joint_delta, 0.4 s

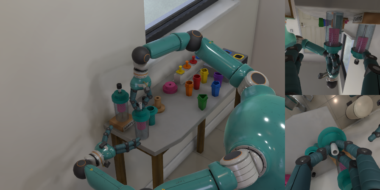R joints 140 54 -82 87 114 -91 22, 538 -55 969, 2 10 -99, 74 67 9, 0, tips 0 -10 145, 12 14 147, -12 -1 144. L joints 90 50 -50 57 -19 87 -2, 576 66 899, -35 -94 1, 94 -35 0, 126, tips 0 76 145, 12 -74 147, -12 -74 147. Torso joints 319. Base. Camera 73 1164 1972, 28 -76 -59, -95 -32 -5

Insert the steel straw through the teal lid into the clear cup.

R524496491478518485489521t500486500i500513500m500520502 Lt500500499i500499500m500500500 B500500500
